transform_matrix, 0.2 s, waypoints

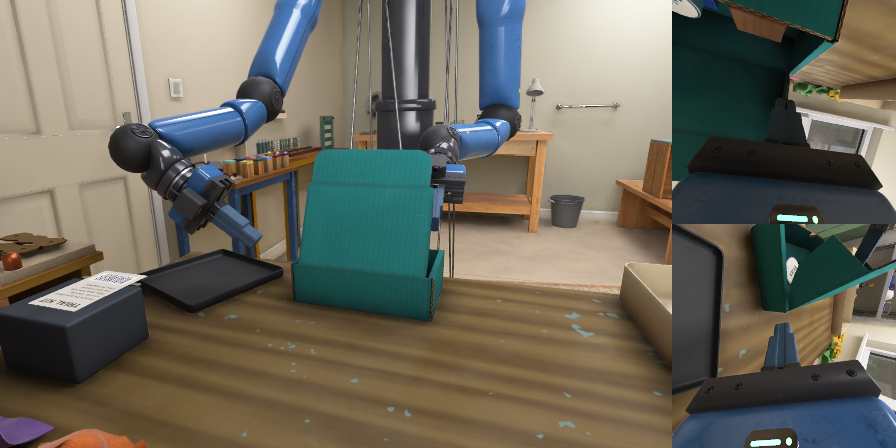R 572 -161 108, -8 78 -62, -6 61 79, 0. L 500 106 131, 90 0 -43, -2 100 -4, 2. Base. Camera 1119 135 288, -93 -27 -26, -27 96 -2
right matrix: -0.995 -0.063 -0.080 0.572 -0.102 0.614 0.783 -0.161 0.000 0.787 -0.617 0.108; gripper: 0.000
left matrix: -0.433 -0.018 0.901 0.500 -0.047 0.999 -0.003 0.106 -0.900 -0.044 -0.433 0.131; gripper: 0.002
base: 0.000 0.000 0.000

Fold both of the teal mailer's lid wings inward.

right matrix: -0.995 -0.063 -0.081 0.572 -0.102 0.614 0.783 -0.161 0.000 0.787 -0.617 0.107
left matrix: -0.408 -0.155 0.900 0.500 -0.177 0.980 0.089 0.100 -0.896 -0.123 -0.428 0.129; gripper: 0.000
